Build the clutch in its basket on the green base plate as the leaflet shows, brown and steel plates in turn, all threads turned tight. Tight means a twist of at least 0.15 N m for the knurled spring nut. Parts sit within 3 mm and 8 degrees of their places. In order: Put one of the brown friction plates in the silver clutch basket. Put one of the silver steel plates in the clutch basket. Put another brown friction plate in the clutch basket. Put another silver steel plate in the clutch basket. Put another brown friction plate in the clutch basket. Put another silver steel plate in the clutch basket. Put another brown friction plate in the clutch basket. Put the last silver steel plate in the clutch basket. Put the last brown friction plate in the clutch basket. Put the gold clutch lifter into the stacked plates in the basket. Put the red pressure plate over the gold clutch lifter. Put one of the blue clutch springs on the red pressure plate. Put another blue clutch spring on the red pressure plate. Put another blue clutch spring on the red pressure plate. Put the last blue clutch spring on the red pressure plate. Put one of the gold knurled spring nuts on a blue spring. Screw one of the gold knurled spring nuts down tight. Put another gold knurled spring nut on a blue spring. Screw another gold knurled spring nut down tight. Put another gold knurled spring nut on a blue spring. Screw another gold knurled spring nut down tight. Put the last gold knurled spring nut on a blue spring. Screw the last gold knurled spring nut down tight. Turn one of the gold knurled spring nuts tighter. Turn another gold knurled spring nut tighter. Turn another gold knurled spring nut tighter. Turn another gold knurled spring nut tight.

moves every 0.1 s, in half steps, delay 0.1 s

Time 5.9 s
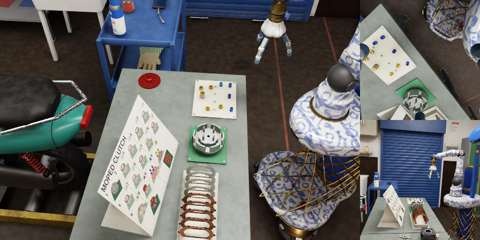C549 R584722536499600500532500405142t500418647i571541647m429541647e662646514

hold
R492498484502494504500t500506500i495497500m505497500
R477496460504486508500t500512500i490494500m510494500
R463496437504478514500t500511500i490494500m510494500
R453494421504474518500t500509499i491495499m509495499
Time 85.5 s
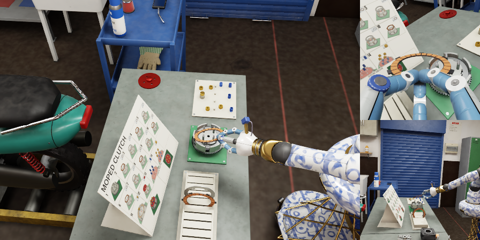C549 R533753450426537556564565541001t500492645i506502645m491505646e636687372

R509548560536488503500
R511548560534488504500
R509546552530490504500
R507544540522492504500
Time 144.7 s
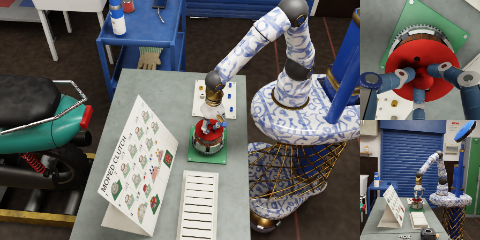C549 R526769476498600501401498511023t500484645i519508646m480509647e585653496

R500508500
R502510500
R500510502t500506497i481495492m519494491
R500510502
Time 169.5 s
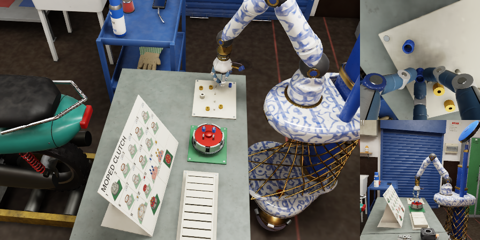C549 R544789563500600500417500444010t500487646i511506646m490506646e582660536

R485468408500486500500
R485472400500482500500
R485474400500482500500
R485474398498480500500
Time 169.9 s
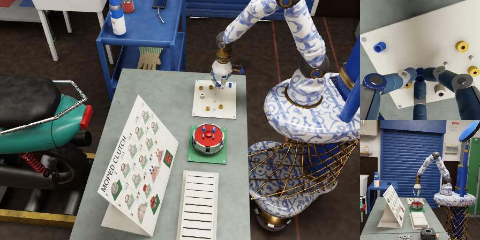C549 R541781546500600501422500437010t500487646i511506646m490506646e588655526

R483474398498480500500
R483476398498480498500
R483478398500480500500
R483478398500478500500
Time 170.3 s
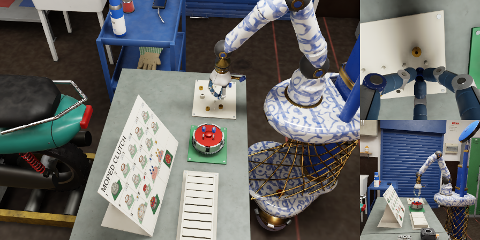C549 R538775524500600500432500427009t500486646i511507646m491506646e592653518

R483478398498480500500
R483480398498480500500
R483482396498480500500
R483482396498480500500t500508496i492494496m507495496
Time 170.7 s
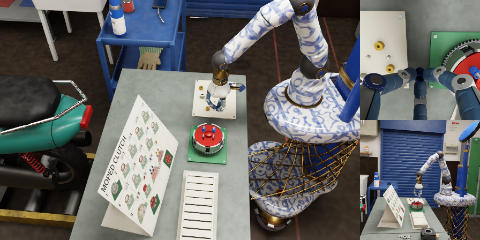C549 R534771502500600501444500417009t500486646i511507646m491506646e593653511

R483484398498480500500
R483486400500480500500
R487490412500480500500
R489500434498484500500t500507496i493494495m506495496
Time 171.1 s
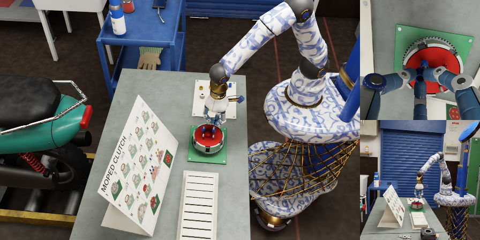C549 R531768483500600500455500411009t500486646i511507646m490506646e591655504

R493504460498490500500
hold
R500500496t500508496i493493496m507495496
R500500500498500502500
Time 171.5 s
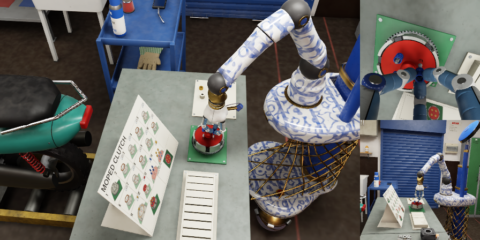C549 R530768470500600501464501407010t500486646i511506646m490506645e589658500

Rt500509496
Ri492494495m507494496
hold
R498504500502500498500
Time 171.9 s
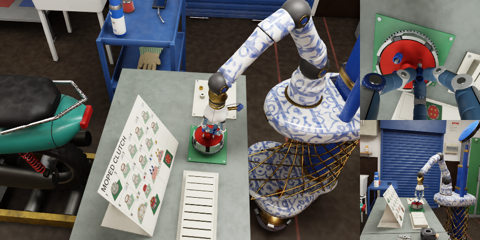C549 R530768470500600500464500407010t500486646i511506646m490506645e589658500

R498508500
R498510498502500498500
R498510498502500498500
R500510500
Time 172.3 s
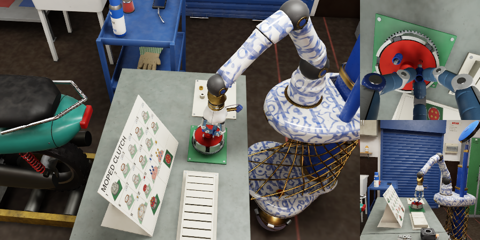C549 R529769470501600501464501407009t500486646i511506646m490505646e587659500

R500510500
R500510500i493493496
R500512500
R500512500
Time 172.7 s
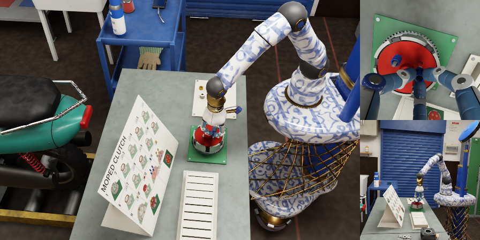C549 R529771470501600502464502407009t500486646i511506646m490505646e586660499

R500510500
R500510500
R500510500
R500510500e498504490
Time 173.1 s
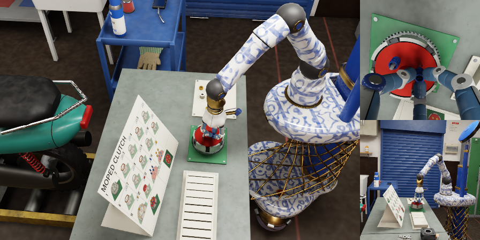C549 R529774470501600502464502407010t500486646i512506646m490505645e585661498

R500512500
R500512500
R500510502
R500510500
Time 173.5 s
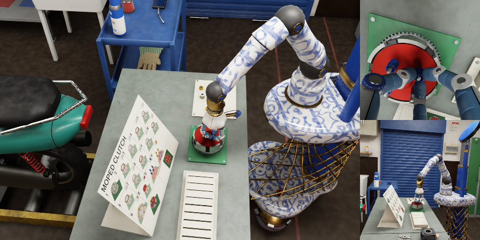C549 R529776470501600502464502407010t500486646i512506646m490505645e584662497

R500508500
R500504500
hold
R500500500i493493495m506495496
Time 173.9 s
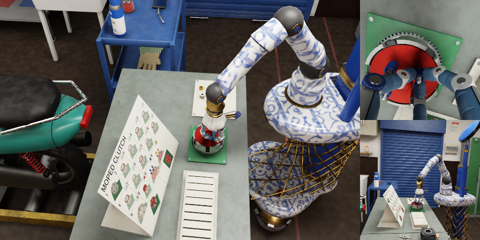C549 R529778470501600502464502407009t500486646i511506646m490505645e583662496

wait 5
R500498500t500505498i496496498m503497498
R500496500t500501500i499500500m501500500
R500496500t500499500i501500500m499500500
R500490500t500499500i501501500m499501500
R502468502t500498499i502501499m498501499
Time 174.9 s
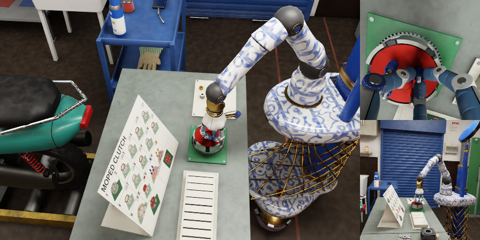C549 R529777470501600502464502407011t500485647i512506646m490506646e584662496

R504450510t500498500i502501500m498501500
R513462544t500494500i506503500m493504501
R523488580t500495500m493504501
R529506600500498500500i504503501
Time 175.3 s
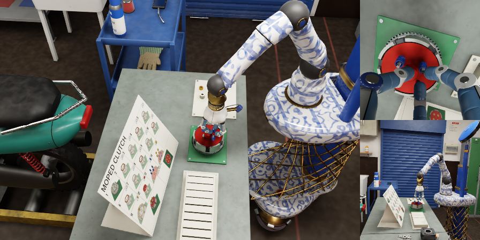C549 R530770474501600502464502407018t500481646i515508646m487508646e588658500

R531514604500494500500t500499500
R529516604500492500500
R530516606500492500500
R532516606500492498500m499500500
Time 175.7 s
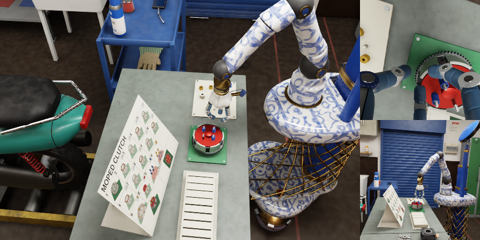C549 R536772495500600501467501405028t500478646i519511647m481511646e593653510

R531516604500490498500
R529516604500490500500
R529516604502492500500
R531516604502492500500
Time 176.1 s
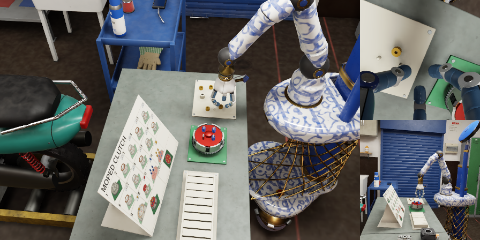C549 R542776518500600500474500403028t500478646i519511647m481511646e595651519

R531516602500490500500
R531516604500490500500
R529516604500492500500
R529516602500492500500
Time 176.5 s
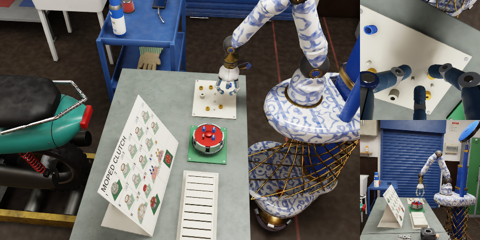C549 R548779537500600500480500402028t500478646i519511647m481511646e595652527

R527518596502490500500
R521522576502492500500
R515524550502494500500
R508516524
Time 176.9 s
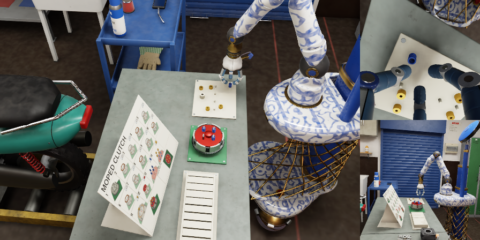C549 R554783558500600499486499401028t500478646i519511647m481511646e594654537

hold
R500500500
hold
hold
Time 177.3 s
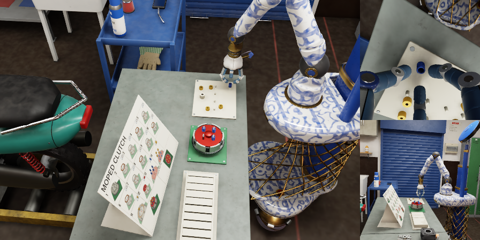C549 R555786563500600500488500401028t500478646i519511647m481511646e592655539

hold
R500514498t500501500i497498499m502499500
R498530496t500505498i493496497m506497498
R498532498t500501500i498499499m501500500
R500524498t500504499i496498498m504498498
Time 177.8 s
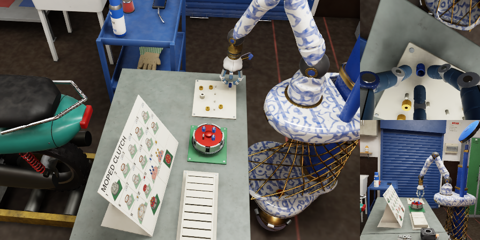C549 R555788563500600500488500401026t500478646i518510646m481510646e590656540

R502512500t500499501i503502501m498501501
R500504500
hold
Ri502501501
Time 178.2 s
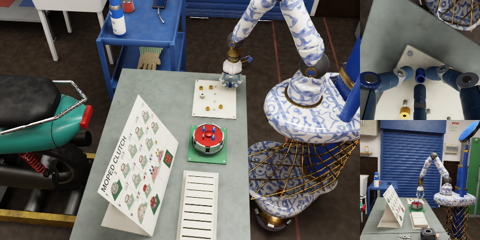C549 R555792563500600500488500401023t500480646i516509646m483510646e587658542

R500500500t500502500i499499500m502499500
Rt500504500i497498500m504498500
Rt500504500
Rt500504500i497498500m504498500
Rt500503500i497498500m503498500
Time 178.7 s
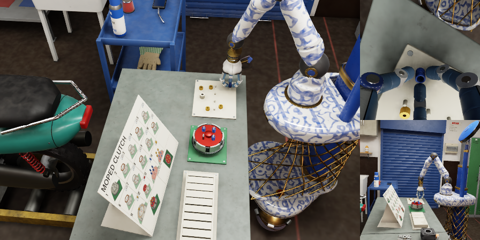C549 R555792563500600500488500401018t500483646i515509646m485509646e587658542

Rt500502499i497498499m503498499
Rt500501500i499500500m501499500
Ri498499499m502499499
Rt500505498i494497497m506497497
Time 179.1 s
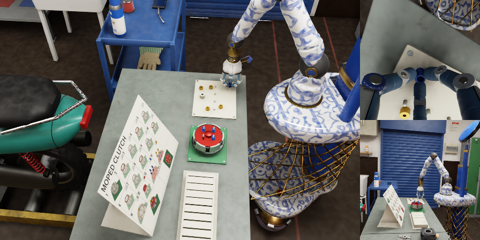C549 R555792563500600500488500401013t500486646i513507646m488507646e587658542

Rt500508496i490495495m510494494
R500496498t500508496i490494495m510494495
R498474492m509495495e514486480
R492454480e528476466
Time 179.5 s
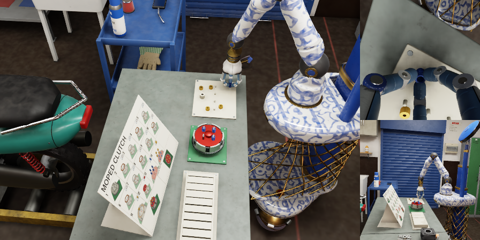C549 R555792563500600500488500401010t500487646i512507645m489506645e588658542

R479456450500498500500i491495495e523478458
R467468420500496500500e511486452
R461476403500492500500
R461478401498490500500
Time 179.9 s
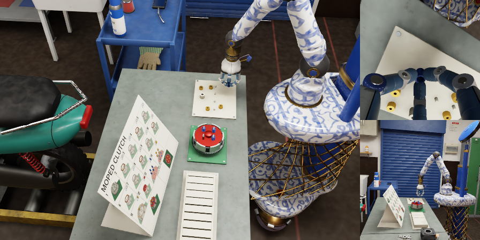C549 R551784553500600501489500401010t500487646i512507646m489506645e592653533

R461478403498490500500
R461478403498492500500
R459480401500492500500
R459480401500490500500
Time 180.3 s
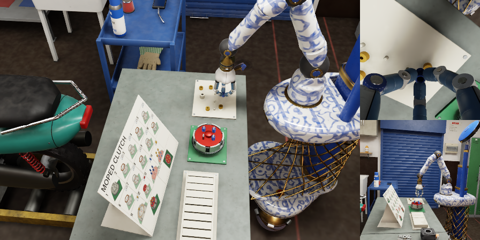C549 R543779531500600500496500400010t500487646i512507645m489506645e593652524

R461478403498490500500
R461478403498492500500
R461478403498492500500
R459480401498490500500
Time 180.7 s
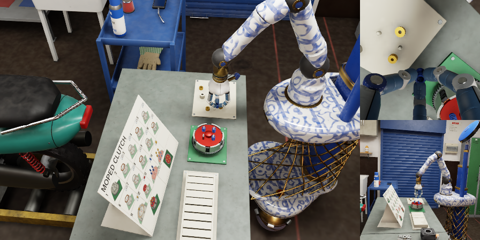C549 R534774510500600500503500400010t500487646i512507645m489506645e591653516

R459478401498490500500
R461480403500490500500
R461480403500490502500
R463482409498492502500
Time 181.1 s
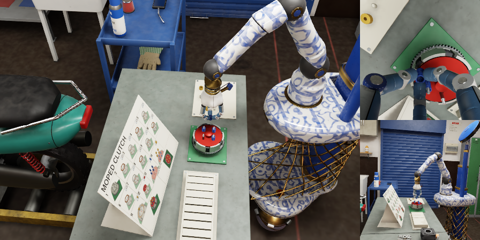C549 R526770489501600500510500401010t500487646i512507645m489506645e586657509

R471490424498494502500
R479498446498494500500i491494495m509497496
R488500474
R496500492
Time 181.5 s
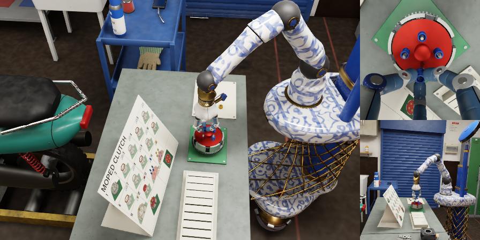C549 R520768472501600500515500401010t500487646i512506645m489506645e581661502

hold
R500500500500500502500
hold
hold
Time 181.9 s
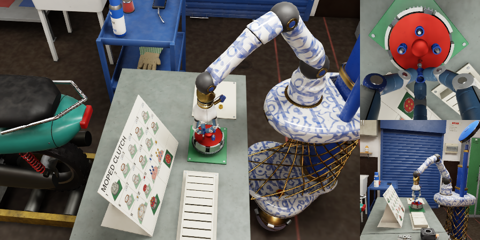C549 R519768471500600500516500401010t500487646i512506646m490507646e581662502

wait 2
R500502502
R502506502m508495496
R502510502502500500500
R500512500
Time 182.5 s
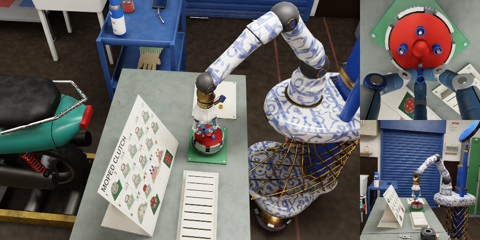C549 R519768472500600500516500401010t500487646i512506646m490506646e581662502

R498512500
R500510502
R500510502
R500510500
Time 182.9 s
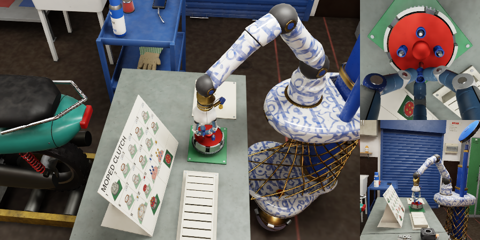C549 R519771472500600501516501401010t500487646i512506646m489506646e580663501

R500512500
R500512500
R500512500
R500512500e498506492
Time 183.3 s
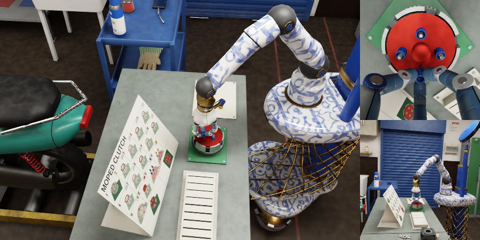C549 R519773472500600501516501401010t500487646i512506646m489506646e579664501

R502510500e498506492
R502510500e496504496
R500510500e494504496
R500512500
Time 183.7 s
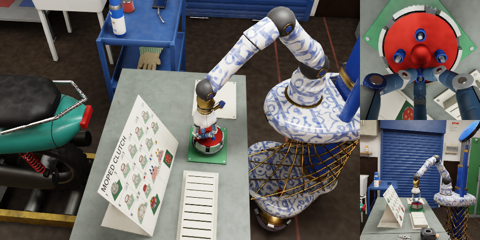C549 R519776472500600501516501401010t500487646i512506646m489506646e578665500

R500510500
hold
hold
hold
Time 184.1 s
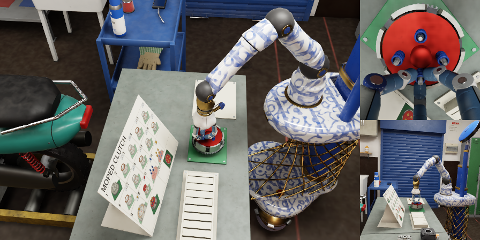C549 R519778472500600501516501401010t500487646i512506645m489506646e577665499

R500498500t500504499i495497498m504498498
R500496500t500501500i499500500m501500500
R500496500t500499500i501500500m499500500
R500492500t500498500i501501500m499501500
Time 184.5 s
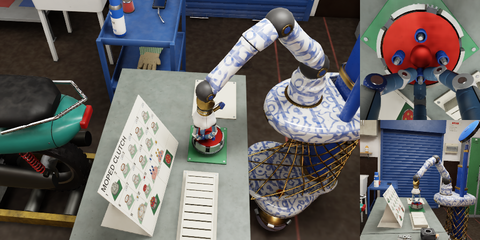C549 R519777472500600501516501401012t500487646i513507646m489507646e578665499

R500470500t500498499i502501499m498501499
R502452508t500497499i502501499m498501499
R507460538t500493500i507504500m493504500
R511482572500498498500t500493501i506504501m493504501
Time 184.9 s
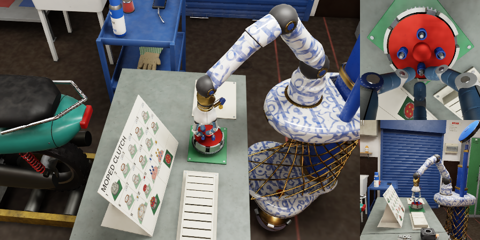C549 R520771473499600501516501401017t500483645i515508645m487508645e580663501

R511506592500486498500t500494501m494504501
R513522598500472498500
R513530598500458500500
R513534596500450500500
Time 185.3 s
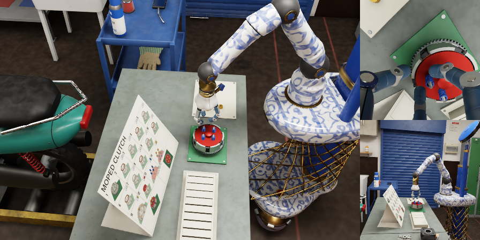C549 R522773492500600500530500404031t500476647i520511646m480512646e582659509

R515536596500446500500
R513538594500446500500
R513538592500444500500
R513538584500446500500
